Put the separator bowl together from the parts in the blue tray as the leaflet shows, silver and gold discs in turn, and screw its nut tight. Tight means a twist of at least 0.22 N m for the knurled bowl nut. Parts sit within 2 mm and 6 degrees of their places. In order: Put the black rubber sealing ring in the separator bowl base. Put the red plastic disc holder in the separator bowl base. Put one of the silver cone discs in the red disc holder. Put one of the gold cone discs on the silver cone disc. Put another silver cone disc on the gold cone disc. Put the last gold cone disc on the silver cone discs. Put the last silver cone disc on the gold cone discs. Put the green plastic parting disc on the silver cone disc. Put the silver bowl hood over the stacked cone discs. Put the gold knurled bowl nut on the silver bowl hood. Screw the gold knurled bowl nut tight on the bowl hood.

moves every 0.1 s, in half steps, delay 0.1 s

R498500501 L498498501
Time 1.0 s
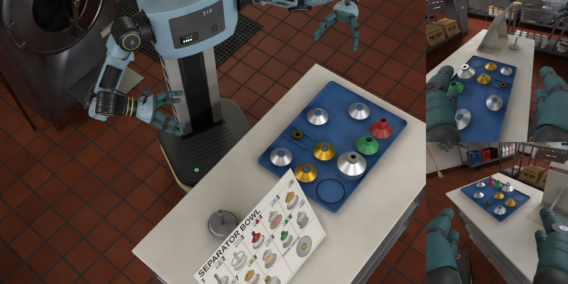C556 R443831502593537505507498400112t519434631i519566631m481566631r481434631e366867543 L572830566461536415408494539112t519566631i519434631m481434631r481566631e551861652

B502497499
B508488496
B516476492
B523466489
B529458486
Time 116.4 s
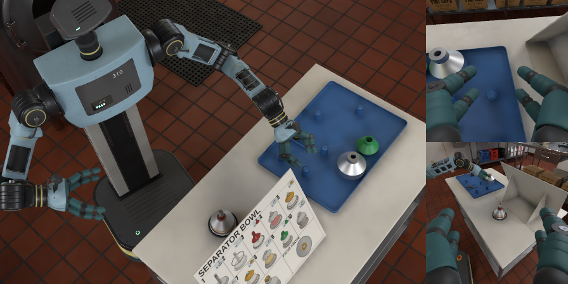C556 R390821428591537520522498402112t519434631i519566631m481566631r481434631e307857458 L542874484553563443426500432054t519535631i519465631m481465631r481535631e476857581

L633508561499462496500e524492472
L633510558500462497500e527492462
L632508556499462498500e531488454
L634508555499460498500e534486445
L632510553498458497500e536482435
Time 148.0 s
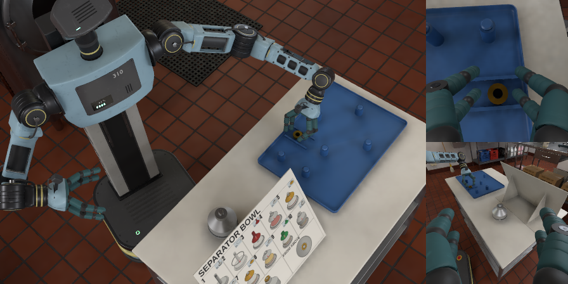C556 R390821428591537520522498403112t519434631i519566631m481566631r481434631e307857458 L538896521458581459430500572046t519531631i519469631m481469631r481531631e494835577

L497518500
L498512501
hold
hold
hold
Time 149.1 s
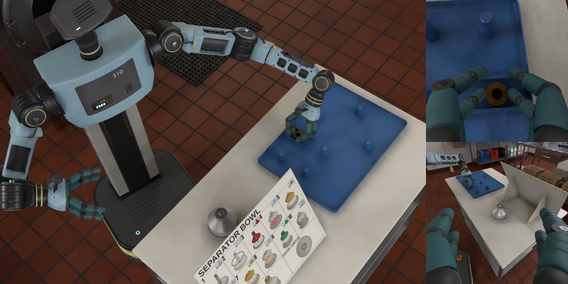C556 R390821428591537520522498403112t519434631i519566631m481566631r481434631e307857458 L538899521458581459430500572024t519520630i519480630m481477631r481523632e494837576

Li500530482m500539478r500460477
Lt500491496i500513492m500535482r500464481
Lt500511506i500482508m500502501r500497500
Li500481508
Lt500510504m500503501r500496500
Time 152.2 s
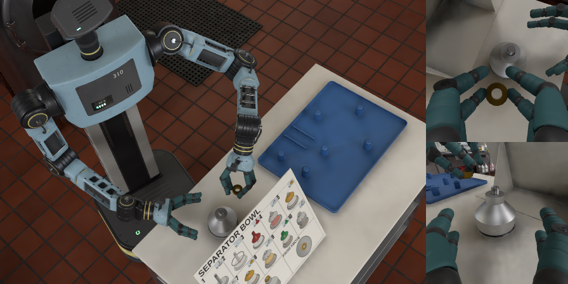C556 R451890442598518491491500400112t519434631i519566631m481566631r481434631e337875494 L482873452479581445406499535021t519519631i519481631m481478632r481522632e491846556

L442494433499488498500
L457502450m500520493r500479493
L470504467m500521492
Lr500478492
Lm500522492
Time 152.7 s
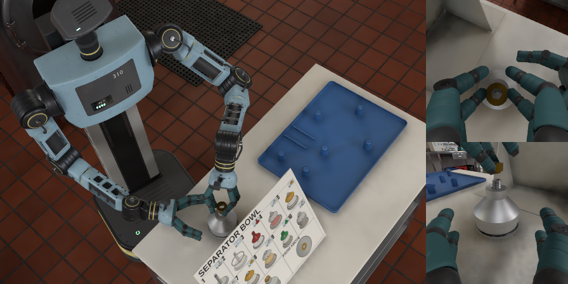C556 R453893442598518490490500401112t519434631i519566631m481566631r481434631e339875494 L471873438484581444404500527021t519519631i519481631m481479632r481522632e486849542

L497500500
Lr500477491
Lm500523491
Lr500476490
hold
Lm500524491r500475490
R497498502
R497498502500500497500 Lm500525491r500474490
Lm500525490
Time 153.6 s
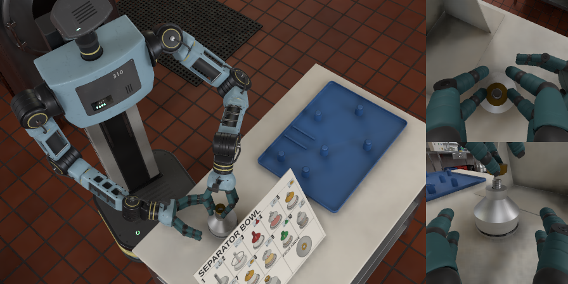C556 R453893442598518490490500401112t519434631i519566631m481566631r481434631e339875494 L470873437484581444404500527021t519519631i519481631m481479631r481522632e486850541

Lr500474489
R498498501500500500500 Lm500526490r500473489
hold
R500498500 Lr500473488
R514498499 L497504502m500527489r500472488
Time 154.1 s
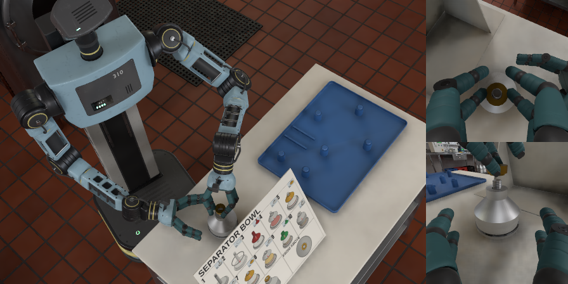C556 R453893442598517490490500401112t519434631i519566631m481566631r481434631e339875494 L470873437484581444404500527021t519519631i519481631m481479632r481522632e486850541

R530500497 L497510502
R548500497e535496474 L497514502
R558500497e540494463 L498516501m500528488r500471487
R559500496e544492462 L498516501
R558500497 L498514501r500470487
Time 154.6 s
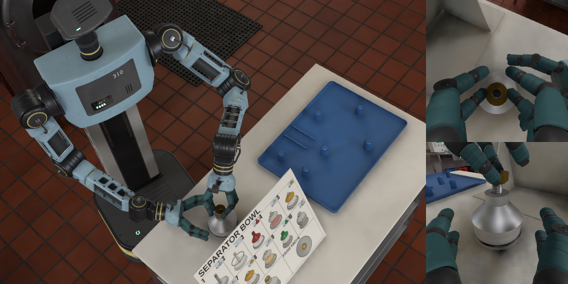C556 R460893442598517490490500401112t519434631i519566631m481566631r481434631e344874491 L470875437484581444404500527021t519519631i519481631m481479632r481521632e485850542

R550498497 L498510501m500529487
R540498497e534490475 Lr500470486
R526498498 Lr500469486
Lm500530487
Lr500469485
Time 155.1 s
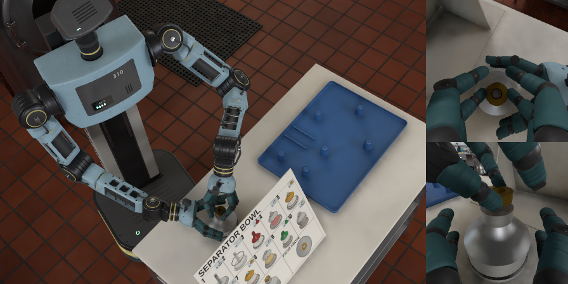C556 R470893441598517490490500401112t519434631i519566631m481566631r481434631e351873485 L470877437484581444404500527021t519519631i519481631m481479632r481521632e485851542

Lr500468485
Lm500531486
hold
Rt500512500i500488500m500488500r500512500 Lt500512500i500487500m500520490r500479489
Lm500518490r500481489
Rt500511500i500489500m500489500r500511500 Lt500510500m500516491r500482490
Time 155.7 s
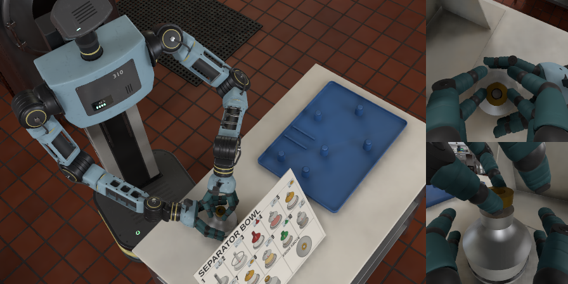C556 R471893441598517490490500401104t519440632i519561632m481561632r481439632e352872485 L470877437484581444404500527032t519524631i519476631m481479631r481522631e485851542

Rt500499500i500500499m500500499r500500499 Lm500515492r500484491
Rt500508501i500488502m500488502r500513502 Lm500513494r500485493
Rt500520501i500470501m500469501r500532501 Lm500511495r500487494
Rt500533498i500451494m500451494r500550494 Lm500510496r500488495
Rt500528497i500456491m500449492r500553492 Lm500508497r500490496
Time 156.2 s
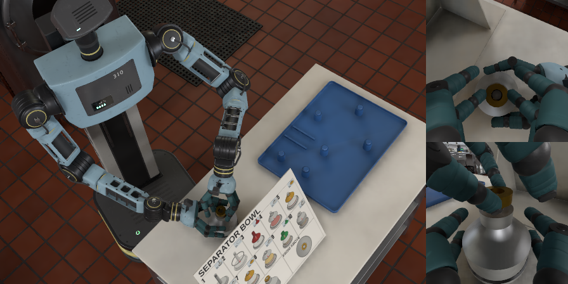C556 R471893441598517490490500401063t519458633i519538633m481552632r481446632e352872485 L470878437484581444404500527046t519531631i519469631m481478629r481522629e485851543

Rt500486499i500520498m500498499r500504499 L497496502m500507498r500492497
Rt500475500i500532498 Lm500506499r500494498
Rt500473499i500536497m500498499r500506499 Lm500504500r500495499
Rt500491499i500517498m500496499r500507500 Lm500503500r500497500
Rt500499499i500503499m500494499r500508500 Lm500501500r500499500
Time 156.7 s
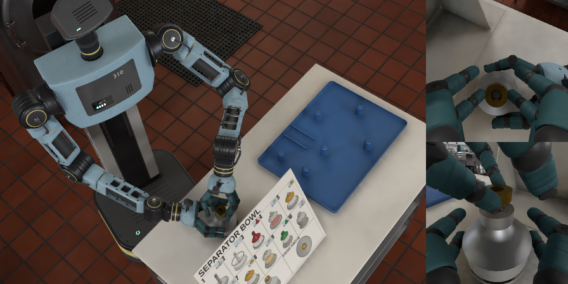C556 R471893441598517490490500401088t519448631i519553631m481554631r481446630e352872485 L470877437484581444404500527046t519531631i519469631m481477629r481522628e485851543

Rt500503500i500496501 Lm500500501r500500501
Rm500493501r500509501 Lm500499501r500501501
Rm500492501r500509501 Lm500497501r500503501
Rm500491501r500510501 Lm500495501r500504501
Ri500499500 Lm500494501r500506501
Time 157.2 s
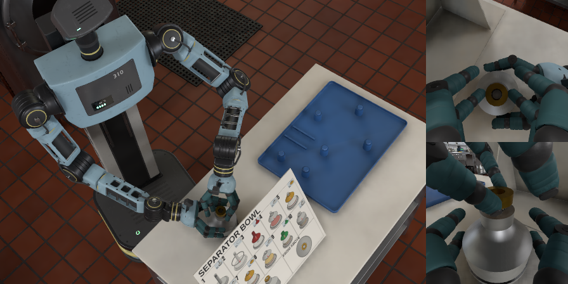C556 R471893441598517490490500401085t519450631i519551631m481554630r481447630e352872485 L470877437484581444404500527046t519531631i519469631m481475630r481524630e485851542

Rm500490502r500511501 L498498501r500506501
Rm500489502r500512502 L498498501504500499500m500497500
L498498504510500497500m500498500
Rm500488502r500513502 L498500507518500494500
Rm500487502 L500500510527500492500
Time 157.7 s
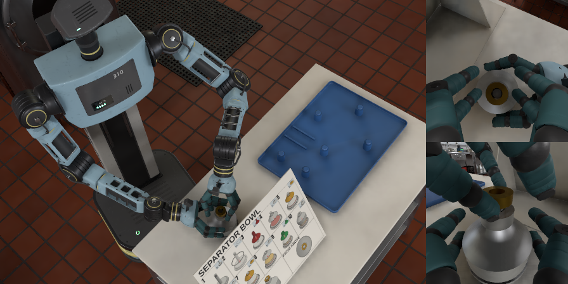C556 R471893441598517490490500401084t519450631i519550631m481553630r481447630e352872485 L470877438485583446404500527046t519531631i519469631m481469631r481531631e485850542

Rr500514501 L501502512534500489500
Rm500486502r500515501 L501500514541482492500
Rr500516501 L498500517545450494500
Rm500485501 L493502518548422497500
Rm500484501r500517501 L489502516547404500500
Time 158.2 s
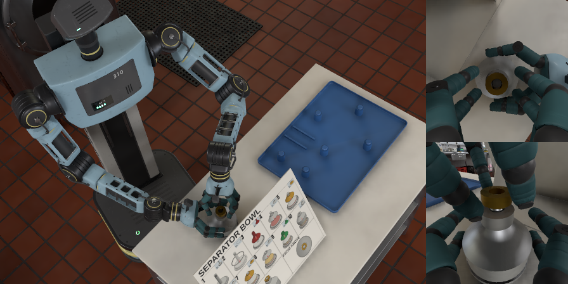C556 R471893441598517490490500401084t519450631i519550631m481553631r481447631e352872485 L471878441495595468401499512046t519531631i519469631m481469631r481531631e484847533

L487502512544398505500
Rm500483501r500518501 L483500510537396510500e459490438
L479500506528394511500e462494449
Rm500482501r500519501 L480500500520394510500
Rr500520501 L483500498512412506500
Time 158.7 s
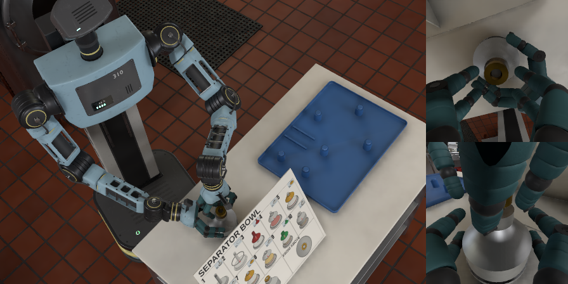C556 R471893441598517490490500401084t519450631i519550631m481553631r481447631e352872485 L469879443502600496418499443046t519531631i519468631m481469631r481531631e476845520

Rm500481501 L489500498505446504500
Rr500521501
Rm500480501 L498498501500492500500
Rr500522501
Rm500479500r500523501 L498498501
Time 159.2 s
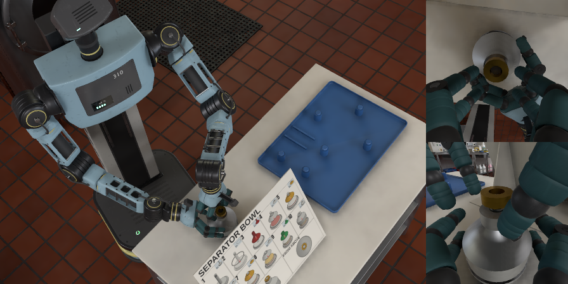C556 R471893441598517490490500401084t519450631i519550631m481553631r481447631e352873485 L467879443500600500440500420046t519531631i519469631m481469631r481531631e472846516

Rm500478500 Lt500494500i500506500m500506500r500494500
Rr500524501 Lt500488500i500512500m500512500r500488500
Rm500478500 L500500503r500489500
Rm500477500r500525500 Lt500493498i500512497m500512497r500488497
Lt500484493i500526489m500525489r500475489
Rm500476500r500526500 Lt500475488i500539479m500536479r500464479
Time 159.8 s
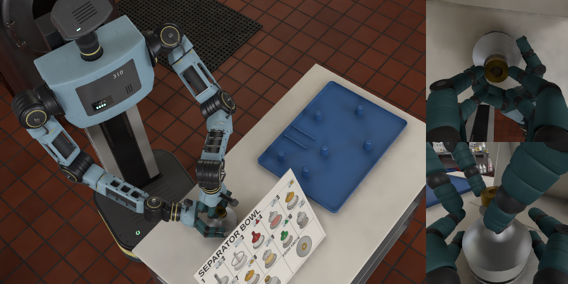C556 R471893441598517490490500401084t519450631i519550631m481552631r481447631e352873485 L467879443500600500440500420028t519522631i519477631m481480631r481520631e472846516

Rr500527500 Lm500529482r500471482
Lt500475489m500520488r500480488
Rm500475500r500528500 Lt500477490i500536481m500518490r500483490
Lt500478491i500534483m500516491r500484491
Rm500474500r500529499 L500500503500508500500t500480492i500533484m500515492r500485492
L505502506500544500500t500481493i500531486m500513493r500487493
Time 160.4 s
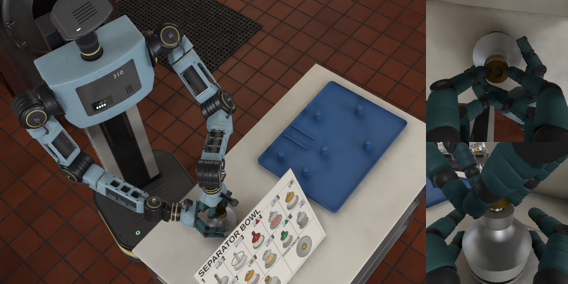C556 R471893441598517490490500401084t519450631i519550631m481552631r481447631e352873485 L467879443500600500440500420025t519520629i519479630m481495625r481505625e472846517

Rm500473500r500530499 L510502510500586500500t500482494i500530487m500512494r500488494
L517504512500618500500i500528487m500511494r500489494
Rr500531499 L518504511500632500500t500483494i500527489m500510495r500490495
Rm500472500 L520502507500638500500i500526490m500509496r500491496e534470509
Rm500471499r500532499 L522502503500638500500t500484495i500524490m500508496r500492496
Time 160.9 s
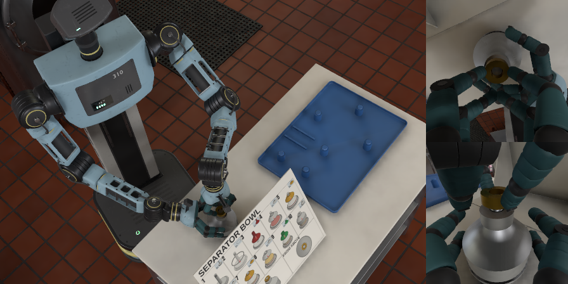C556 R471893441598517490490500401084t519450631i519550631m481552631r481447631e352872485 L469880445500600500406500465025t519521630i519479630m481494626r481506626e477844519

L523502498500638500500
Rr500533498 L521502494500638500500t500485495i500523491m500507496r500493496
Rm500470499 L520502490500640500500i500522492m500506497r500494497
L516502485500640500500
Rm500469499r500534498 L512502483502640499500t500486495i500521492
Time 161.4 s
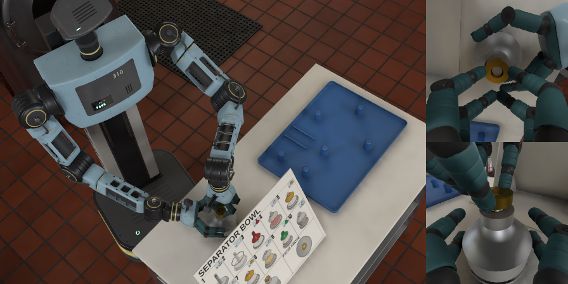C556 R471893441598517490490500401084t519450631i519550631m481553631r481448631e352872485 L474880444500600499419500559026t518521630i519479630m481494626r481506626e482838519

L508502481502638499500
Rm500468499r500535498 L504502479500638500500t500486496r500494498
L502502479500638500500r500494497
Rm500467498 L497502480499640498500e497472480
Rr500536497 L493502480499640498500
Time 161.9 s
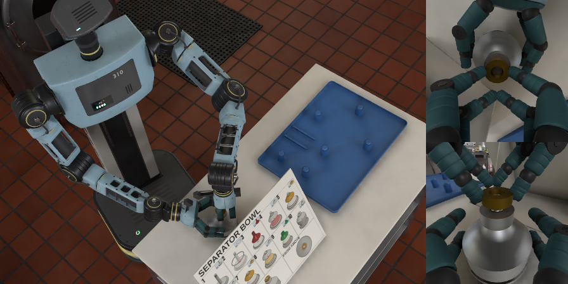C556 R471893441598517490490500401084t519450631i519550631m481552631r481448631e352872485 L476880440499600500505500600026t519521630i519479630m481494626r481506626e482833516

Rm500466498 L488502481499640498500
Rr500537497 L485502484500638500500
L482502489500638500500i500520493m500505498r500495498
Rm500465498r500538497 L478502491500638500500
L476502495499640498500t500488496i500520493m500504498r500496498
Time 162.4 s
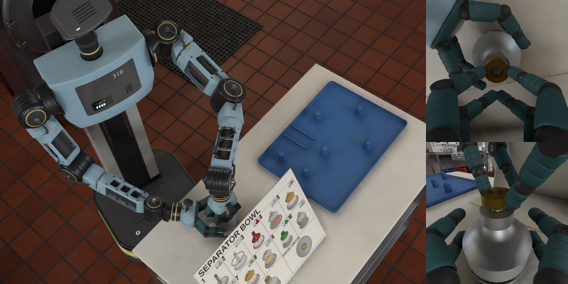C556 R471893441598517490490500401084t519450631i519550631m481552631r481448631e352872485 L474880436500600500586500551026t519521630i519479631m481494626r481506626e481828512

Rm500464498r500538496 L477502500499640498500i500519494m500503499r500497499
Rr500539496 L476502505500640500500t500489497i500518494m500502499r500498499
Rm500463497 L477502510500638500500e508486501
L480504513500638500500t500490497i500518494m500502499r500498499
Rr500540496 L483504518498640501500i500517494m500501499r500499499
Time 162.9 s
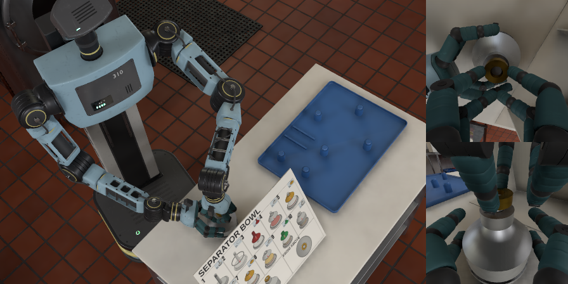C556 R471893441598517490490500401084t519450631i519550631m481552631r481448631e352872485 L469880436500600500590500456026t519520630i519478631m481493627r481507627e481826512

Rm500462497 L487502520500640500500
L490502520500632500500i500517495r500499500
Rm500461497 L495504516500594500500
Rr500541496 L497502510500552500500i500518494m500502499r500498499
Rm500461496
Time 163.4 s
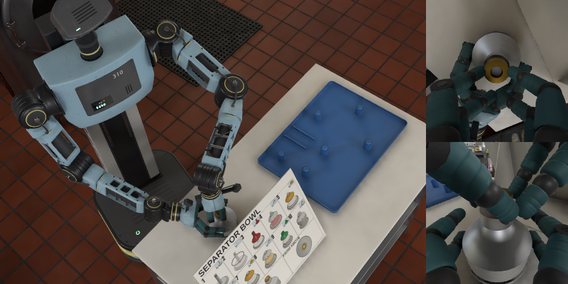C556 R471893441598517490490500401084t519450631i519550631m481552631r481448631e352872485 L467880439500600500519500402026t519520630i519478631m481493626r481507627e484825514

Rm500460496
hold
Rm500459496r500542495
Lt500495499i500509498m500501500r500499500
L500500503t500499500i500499500m500499500r500500501
Rm500458495 Lt500502500i500498500m500498500r500502500
Rr500543495 L500498503t500504500i500496500m500496500r500504500
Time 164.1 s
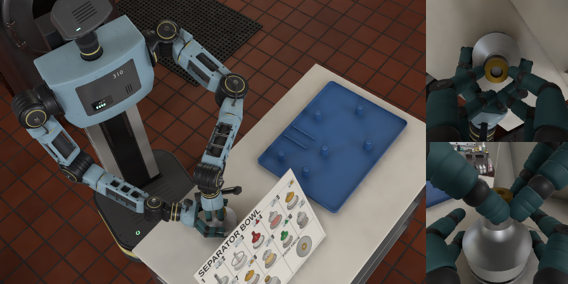C556 R471893441598517490490500401084t519450631i519550631m481552631r481448631e352872485 L466880440501600500510500400029t519521631i519477631m481492627r481507627e484825514

Lt500510500i500491500m500485502r500515502
Rm500458495 Lt500510500m500483503r500518503
Rm500457495r500544495 L498496497500476500500t500505500i500496500m500484503r500516503
L500498490500434500500m500489502r500511502
L504498485500396500500i500501500m500494502
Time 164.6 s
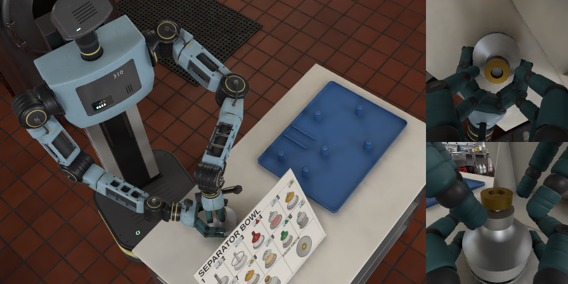C556 R471893441598517490490500401084t519450631i519550631m481552631r481448631e352872485 L467880440500600500517500401046t519531631i519469631m481475629r481525630e485825514

L508498484500372500500m500496501r500504501
Rm500456495r500545495 L511498484500364500500e486504488
L515498486500362500500e488502491
L516500491499362498500e491502492
Rm500455495 L519500496499360498500
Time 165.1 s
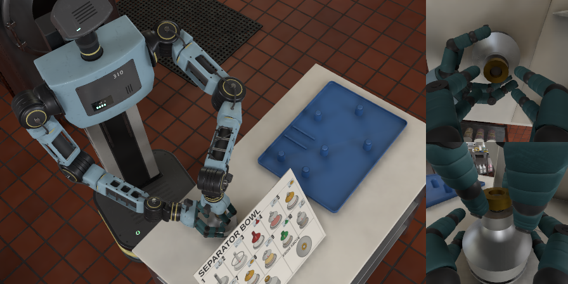C556 R471893441598517490490500401084t519450631i519550631m481552631r481448631e352872485 L469880436500600500588500453045t519531631i519470631m481470631r481529631e482826512

L520498500500360500500
L521498504500360500500
L519498508500360500500
L517500512500360500500
L515500516500360500500
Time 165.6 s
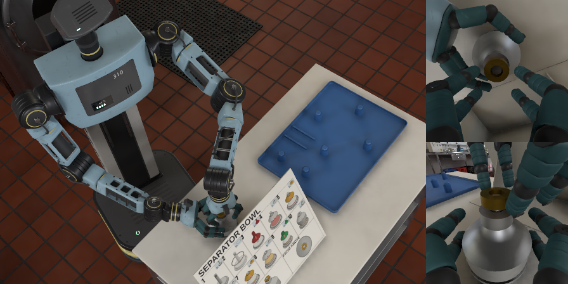C556 R471893440598517490490500401084t519450631i519550631m481552631r481447631e352872485 L474880436500600500587500549045t519531631i519470631m481470631r481530631e481828512

L512500519500360500500
L508498521500360500500e508514517
L505498524500360500500
L501498524500362500500
L495498524500362500500
